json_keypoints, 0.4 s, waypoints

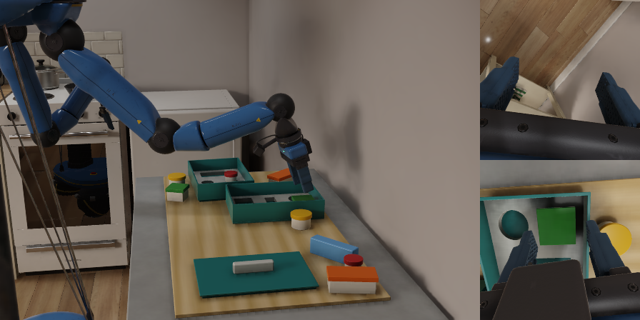R 550 -641 103, 27 -12 -95, -39 -92 0, 62. L 496 299 126, 35 7 -93, 93 4 36, 94. Base. Camera -540 -1752 627, 59 75 -28, 79 -62 -1
{"right": {"points": [516.9, -626.7, 217.2, 565.9, -603.2, 102.5, 533.9, -678.8, 102.8]}, "left": {"points": [454.0, 290.5, 238.0, 549.5, 301.3, 146.3, 443.0, 297.1, 105.8]}, "base": [0.0, 0.0, 0.000]}

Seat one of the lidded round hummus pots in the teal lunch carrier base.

{"right": {"points": [482.0, -662.9, 227.3, 521.1, -625.4, 112.7, 513.4, -707.1, 112.7]}, "left": {"points": [454.6, 290.0, 238.3, 550.2, 301.2, 146.7, 443.8, 296.8, 106.1]}, "base": [0.2, 0.4, 0.000]}
